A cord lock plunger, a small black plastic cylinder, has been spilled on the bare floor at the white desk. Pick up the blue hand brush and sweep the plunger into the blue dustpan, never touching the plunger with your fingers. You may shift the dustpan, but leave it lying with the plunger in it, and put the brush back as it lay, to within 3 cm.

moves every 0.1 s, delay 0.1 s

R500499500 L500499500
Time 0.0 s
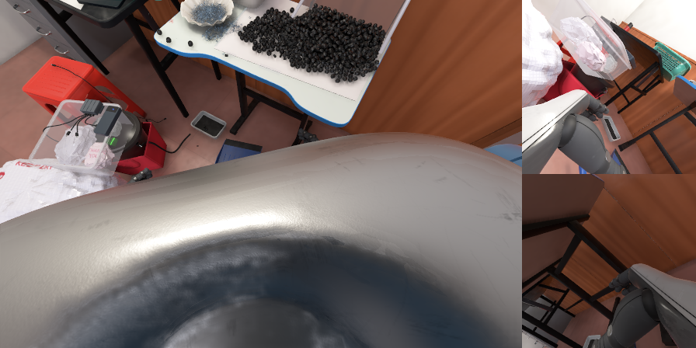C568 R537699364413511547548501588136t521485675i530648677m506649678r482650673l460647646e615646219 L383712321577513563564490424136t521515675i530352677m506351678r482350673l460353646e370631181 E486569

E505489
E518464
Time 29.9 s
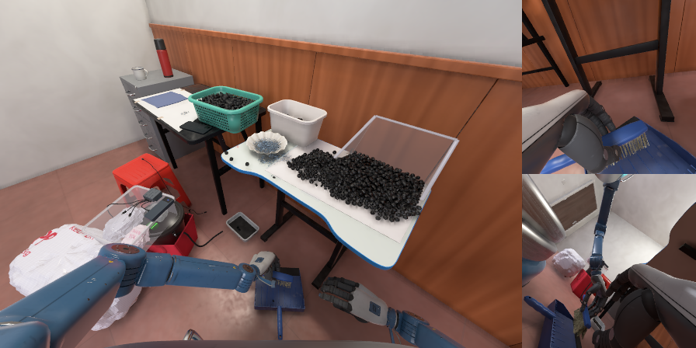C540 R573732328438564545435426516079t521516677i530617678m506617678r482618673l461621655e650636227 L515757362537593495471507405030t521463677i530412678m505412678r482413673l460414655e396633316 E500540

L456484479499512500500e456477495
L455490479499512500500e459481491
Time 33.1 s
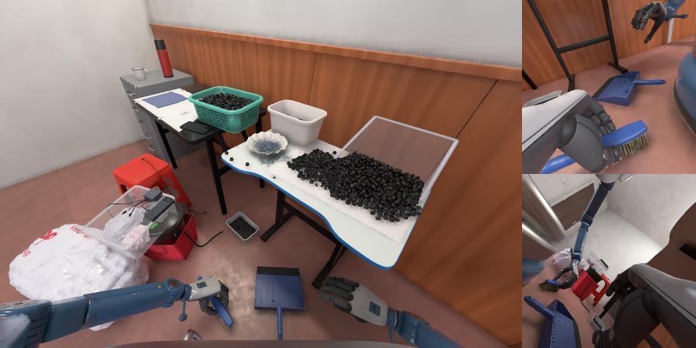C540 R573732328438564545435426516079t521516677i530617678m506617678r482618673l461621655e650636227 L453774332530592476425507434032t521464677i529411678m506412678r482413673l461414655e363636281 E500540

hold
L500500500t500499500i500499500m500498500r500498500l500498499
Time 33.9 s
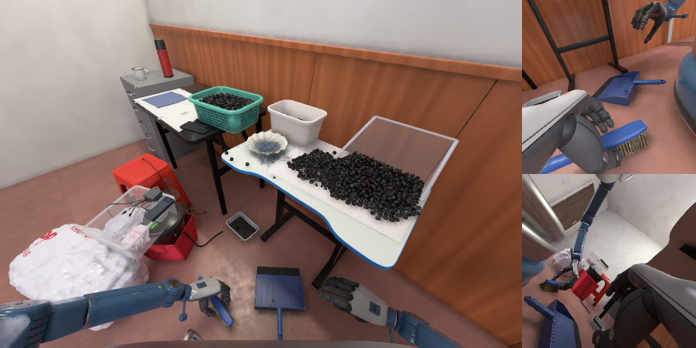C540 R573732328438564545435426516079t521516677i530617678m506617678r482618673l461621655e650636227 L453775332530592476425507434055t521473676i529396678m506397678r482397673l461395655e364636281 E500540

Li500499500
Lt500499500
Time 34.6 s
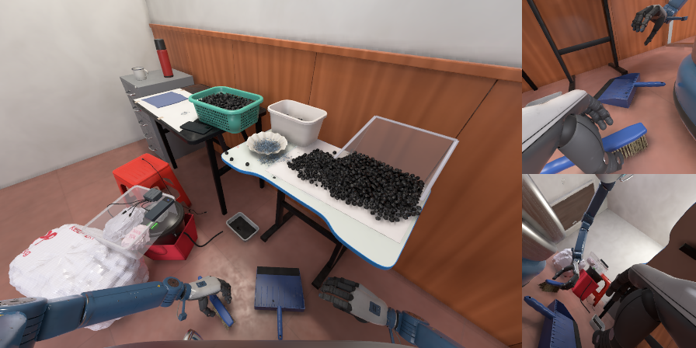C540 R573732328438564545435426516079t521516677i530617678m506617678r482618673l461621655e650636227 L453769332530593477425507434068t521478677i530389678m506389678r482388673l461385655e360632282 E500540

L497451503507498501500t501511500i500489500m500489500r500489500l500491500
L496455504512497501500t500511500i500489500m500489500r500489500l500489499
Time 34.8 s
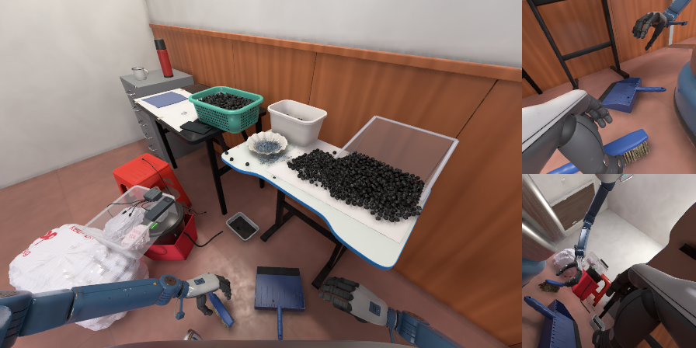C540 R573732328438564545435426516079t521516677i530617678m506617678r482618673l461621655e650636227 L452758333529594482426510433082t521485677i530382678m506382678r482381673l462380655e353623283 E500540

L495461504516496501500t500509500i500491500m500491500r500491500l499490499
L494464505518495501500
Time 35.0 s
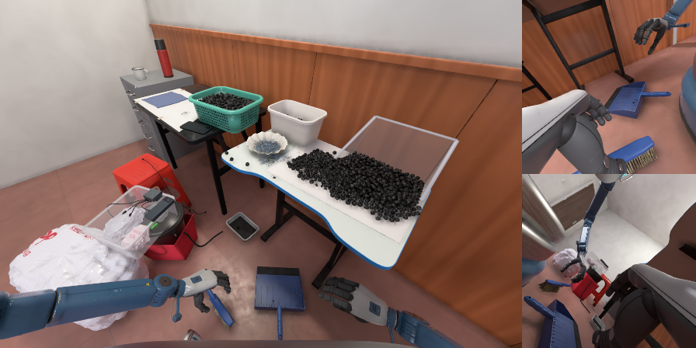C540 R573732328438564545435426516079t521516677i530617678m506617678r482618673l461621655e650636227 L451750335528596494428517433095t521492677i530375678m506375678r482374673l461372654e347620277 E500540

L493466506518495501500l500498500
L493467507518495501500e489505452
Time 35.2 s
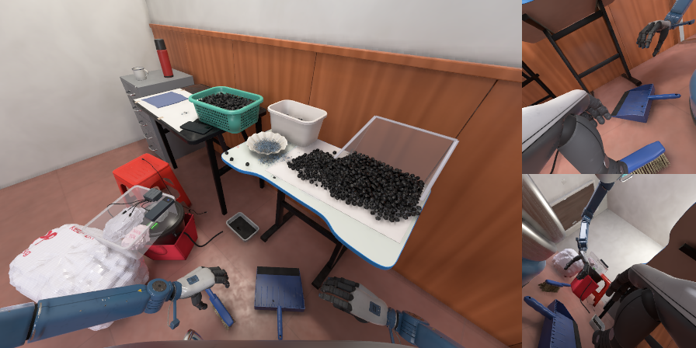C540 R573732328438564545435426516079t521516677i530617678m506617678r482618673l461621655e650636227 L450742337527596508430525433099t521494677i530373678m506373678r482372673l461370654e344620266 E500540

L494470507516495501500
L496475506514496500500
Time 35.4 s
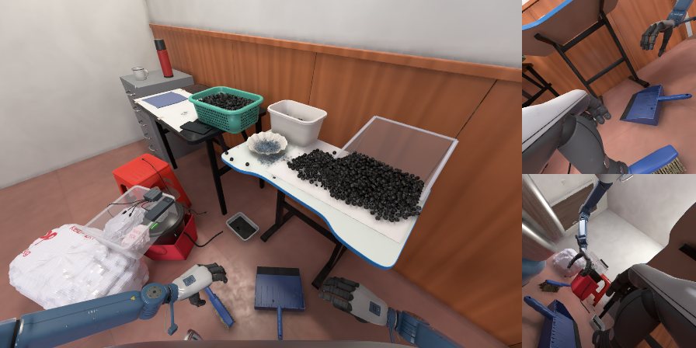C540 R573732328438564545435426516079t521516677i530617678m506617678r482618673l461621655e650636227 L449736339525595520432532434100t521494677i530373678m506373678r482372673l462372655e342620259 E500540

L497485503509497500500
L499495501
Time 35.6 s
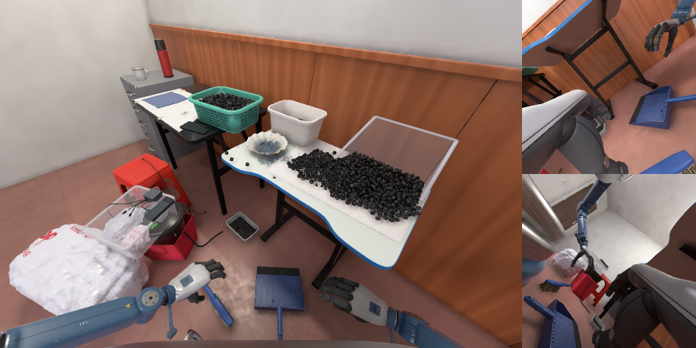C540 R573732328438564545435426516079t521516677i530617678m506617678r482618673l461621655e650636228 L448732341524593527433536435100t521494677i530373678m506373678r482372673l462372655e341621253 E500540

hold
hold
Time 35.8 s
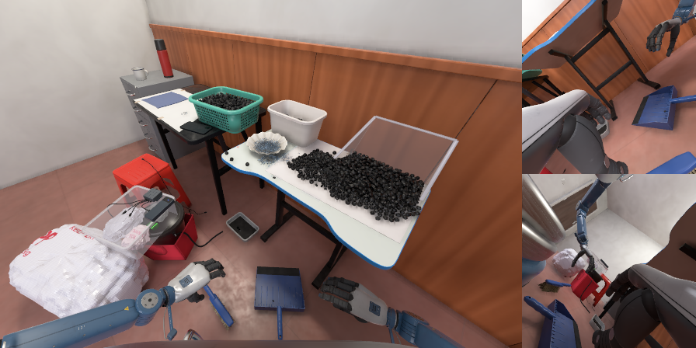C540 R573732328438564545435426516079t521516677i530617678m506617678r482618673l461621655e650636227 L448732341524593528434537435100t521494677i530373678m506373678r482372673l462372655e341622252 E500540

hold
hold
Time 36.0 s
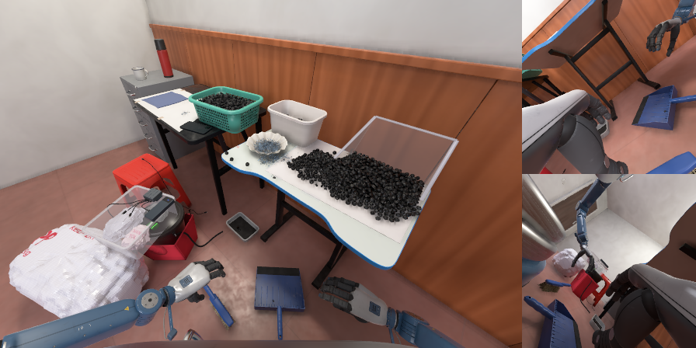C540 R573732328438564545435426516079t521516677i530617678m506617678r482618673l461621655e650636227 L448732341525593528434537435100t521494677i530373678m506373678r482372673l462372655e341622252 E500540

hold
hold
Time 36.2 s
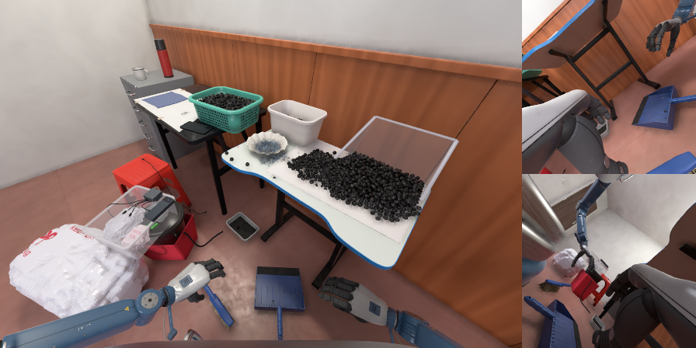C540 R573732328438564545435426516079t521516677i530617678m506617678r482618673l461621655e650636227 L448732341525593528434537435100t521494677i530373678m506373678r482372673l462372655e341622252 E500540

hold
hold
